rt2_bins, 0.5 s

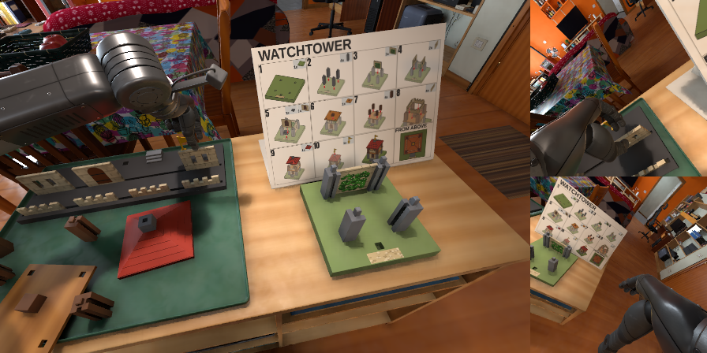R 429 -431 307, 0 0 -100, 98 22 0, 96, tips 15 -12 123, 21 106 124, 4 106 125, -13 107 122, -28 104 102. L 614 259 110, 0 0 -100, -94 -34 0, 21, tips 15 -29 124, 24 -65 126, 7 -65 125, -10 -40 66, -21 -39 59. Base. Camera 250 16 421, 65 16 -74, 17 -98 -6

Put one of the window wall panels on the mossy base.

0 128 128 128 128 128 128 0 128 128 128 128 128 128 128 128 128 128 128 128 128 128 128 128 132 122 128 128 128 199 128 128 128 128 128 128 128 128 128 128 128 128 128 128 128 128 128 128
